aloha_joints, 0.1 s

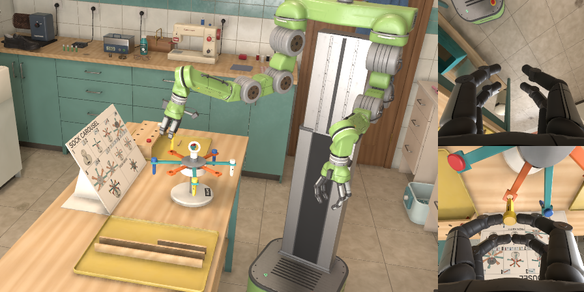R joints 24 9 62 42 35 -128 -2, 554 -461 1082, 9 -24 -97, 94 34 0, 17, tips 18 -18 131, 18 15 131, -18 8 128, -18 -7 128. L joints 0 -20 93 24 41 -120 -65, 505 196 1002, 0 0 -100, 27 96 0, 35, tips 18 26 147, 18 -25 147, -18 -26 147, -18 26 147. Torso joints 837. Base. Camera 1868 487 1809, -79 -43 -43, -50 86 7
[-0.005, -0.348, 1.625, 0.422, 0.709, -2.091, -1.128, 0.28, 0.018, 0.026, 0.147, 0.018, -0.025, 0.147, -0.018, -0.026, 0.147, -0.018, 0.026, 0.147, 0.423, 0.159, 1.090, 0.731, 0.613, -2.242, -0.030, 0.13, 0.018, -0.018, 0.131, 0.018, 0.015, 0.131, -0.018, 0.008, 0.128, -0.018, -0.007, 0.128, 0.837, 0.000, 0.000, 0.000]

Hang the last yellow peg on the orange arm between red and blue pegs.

[-0.005, -0.348, 1.626, 0.422, 0.710, -2.091, -1.128, 0.28, 0.018, 0.026, 0.147, 0.018, -0.025, 0.147, -0.018, -0.026, 0.147, -0.018, 0.026, 0.147, 0.424, 0.154, 1.071, 0.738, 0.597, -2.214, -0.044, 0.01, 0.018, -0.014, 0.130, 0.018, 0.010, 0.128, -0.018, 0.011, 0.129, -0.018, -0.010, 0.130, 0.837, 0.000, 0.000, 0.000]
